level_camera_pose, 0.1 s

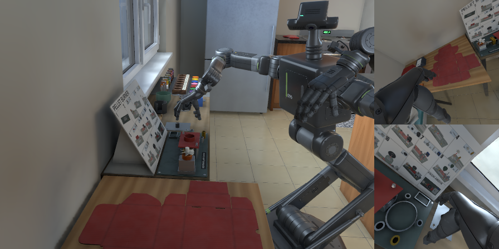R 18 541 1495, 1 100 1, -100 1 3, 91, tips 15 -6 125, 24 99 126, 7 99 125, -10 39 65, -22 39 59. L 364 296 865, 0 100 0, 96 0 28, 96, tips 15 12 123, 21 -106 124, 4 -106 125, -13 -107 122, -28 -104 102. Base. Camera 630, 1 36 93, 100 -2 0
R504635624501600501400501503091t500500500i500500500m500500500r500500500l500500500 L591574466500600500596500528096t500500500i500500500m500500500r500500500l500500500 B500500500

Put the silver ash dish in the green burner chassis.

R504636642501600501401501514090t500501500r500501501l501500501
